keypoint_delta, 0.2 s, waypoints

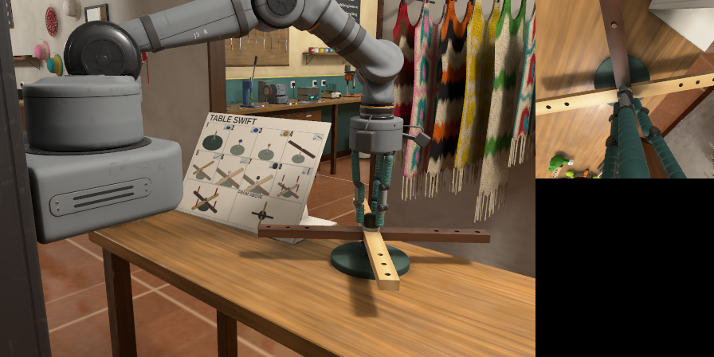R 209 299 896, 0 100 1, -49 -1 87, 30. Base. Camera 400, 0 24 97, 100 1 0

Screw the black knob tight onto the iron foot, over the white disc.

R494500463482500524511500474 B500500500
